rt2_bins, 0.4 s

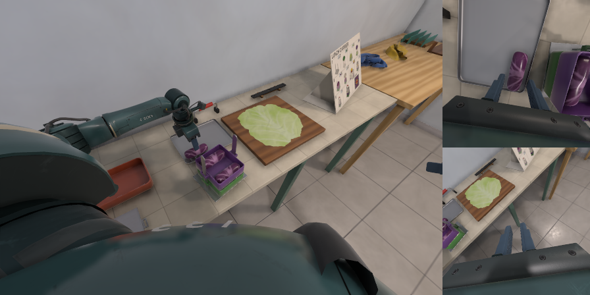R 490 -274 303, 65 27 -71, 38 -93 0, 18. L 487 355 76, 11 -7 -99, -51 -86 0, 47. Base. Head 27 49. Camera 99 35 609, 59 29 -75, 45 -89 0

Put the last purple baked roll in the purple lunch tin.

0 128 128 128 128 128 128 214 129 125 107 128 128 128 146 128 128 128 128 128
